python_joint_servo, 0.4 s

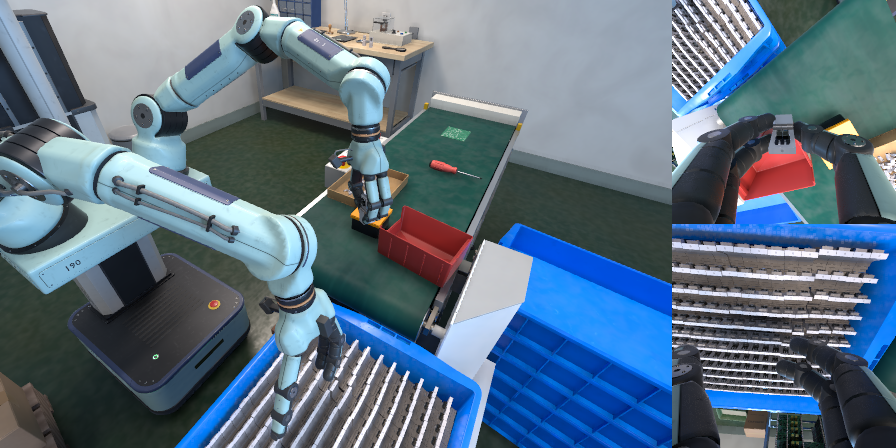R joints -16 69 -7 43 -40 70 -89, 843 -75 806, 26 -2 -97, 0 100 -2, 101, tips 0 -115 163, 15 16 178, -15 0 171. L joints 13 45 28 66 -64 82 -37, 749 262 917, 16 -6 -99, -84 52 -16, 17, tips 0 20 176, 15 -19 178, -15 -20 178. Torso joints 395. Camera 998 -307 1381, -39 67 -64, 85 53 3
right.servo_j([-0.274, 1.199, -0.114, 0.755, -0.690, 1.217, -1.559])
right.gripper.move(0.101)
right.move_thumb(0.000, -0.115, 0.163)
right.move_index(0.015, 0.016, 0.178)
right.move_middle(-0.015, 0.000, 0.171)
left.servo_j([0.233, 0.780, 0.492, 1.158, -1.108, 1.437, -0.646])
left.gripper.move(0.017)
left.move_thumb(0.000, 0.020, 0.176)
left.move_index(0.015, -0.019, 0.178)
left.move_middle(-0.015, -0.020, 0.178)
torso.move(0.395)

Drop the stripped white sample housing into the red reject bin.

right.servo_j([-0.283, 1.111, -0.116, 0.858, -0.690, 1.205, -1.550])
right.gripper.move(0.102)
right.move_thumb(0.000, -0.116, 0.163)
right.move_index(0.015, 0.017, 0.178)
left.servo_j([0.221, 0.936, 0.423, 0.776, -1.090, 1.470, -0.563])
left.gripper.move(0.003)
left.move_thumb(0.000, -0.003, 0.166)
left.move_index(0.015, -0.002, 0.172)
left.move_middle(-0.015, -0.002, 0.172)
